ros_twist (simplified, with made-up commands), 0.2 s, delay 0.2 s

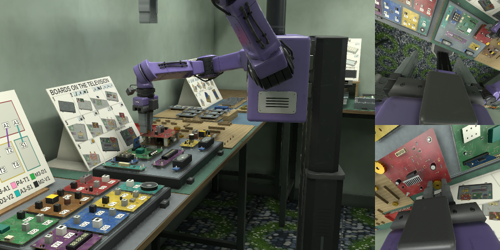R 498 -160 893, 0 -1 -100, 43 90 0, 21. L 408 195 1287, 0 0 -100, 0 -100 0, 94. Base. Camera 133 1513 1275, 12 -97 -21, -99 -13 1

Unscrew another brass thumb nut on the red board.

right_twist: {linear: {x: 0.001, y: -0.001, z: 0.000}, angular: {x: 0.01, y: 0.01, z: 2.24}}
right_gripper: {position: 0.000}
left_twist: {linear: {x: 0.000, y: 0.000, z: 0.000}, angular: {x: 0.00, y: 0.00, z: 0.00}}
left_gripper: {position: 0.094}
cmd_vel: {linear: {x: 0.000, y: 0.000}, angular: {z: 0.00}}
